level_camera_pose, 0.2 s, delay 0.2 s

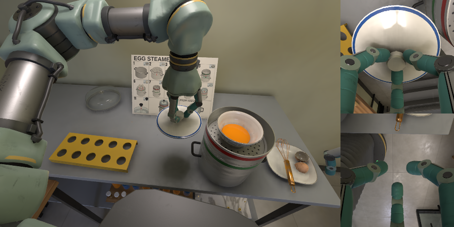R 412 354 149, 0 100 0, 82 0 -57, 30, tips 0 -23 146, 20 12 146, -20 12 146. L 27 304 311, 0 100 -1, 100 0 4, 22, tips 0 17 146, 17 -10 146, -17 -10 146. Base. Head 14 44. Camera 571, 0 70 72, 100 0 0
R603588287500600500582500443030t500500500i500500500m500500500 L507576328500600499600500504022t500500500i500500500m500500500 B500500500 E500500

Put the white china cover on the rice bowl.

L535572326500600499600500504007t500486493i480511489m519511489
